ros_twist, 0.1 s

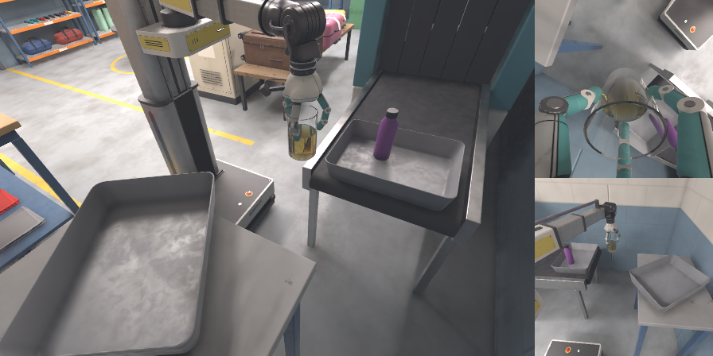R 745 -302 389, 1 0 -100, -12 99 0, 72, tips 0 -43 146, 39 23 147, -37 22 146. Camera 1017 -864 784, -43 60 -68, 85 52 -8

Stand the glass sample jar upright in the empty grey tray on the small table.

twist: {linear: {x: -0.110, y: -0.209, z: 0.000}, angular: {x: 0.06, y: -0.02, z: -0.32}}
gripper: {position: 0.057}
thumb: {thumb_x: 0.000, thumb_y: 0.000, thumb_z: 0.000}
index: {index_x: 0.000, index_y: 0.000, index_z: 0.000}
middle: {middle_x: 0.000, middle_y: 0.000, middle_z: 0.000}
